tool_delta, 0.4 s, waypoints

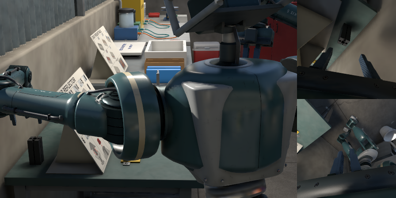R 293 310 1307, -15 94 -30, 90 1 -44, 17. L -404 486 1388, -10 84 53, -98 0 -18, 70. Base. Camera 664, -1 29 96, 100 2 0

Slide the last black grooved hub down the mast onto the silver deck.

R500500500 L513491606516496524500 B500500500
